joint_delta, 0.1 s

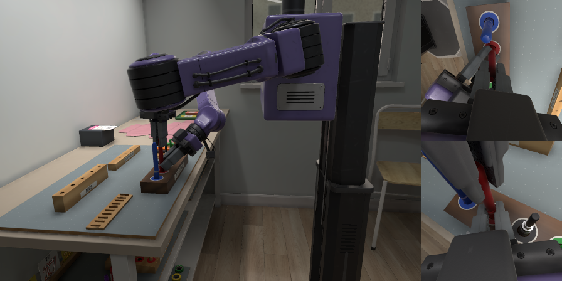R joints 85 24 56 122 -161 -68 121, 422 54 868, 64 51 -57, 62 -79 0, 14. L joints 78 33 95 110 -63 -113 -172, 429 59 941, 0 0 -100, 96 -29 0, 11. Torso joints 776. Base. Camera 158 915 1183, 13 -96 -26, -99 -13 -3

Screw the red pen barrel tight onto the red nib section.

R500500500500500501500512 L498502503500500504495513 B500500500
